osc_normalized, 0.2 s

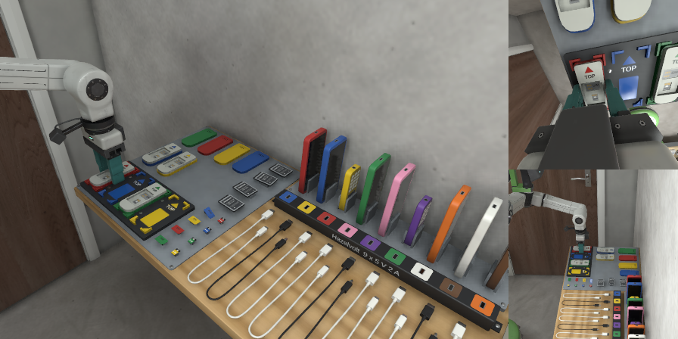R 671 317 20, 0 0 -100, 1 -100 0, 44. Base. Camera 364 -412 544, 61 54 -58, 67 -74 2

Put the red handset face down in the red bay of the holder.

[0.000, 0.000, -0.002, 0.000, 0.000, 0.000, -0.17, 0.000, 0.000, 0.000]
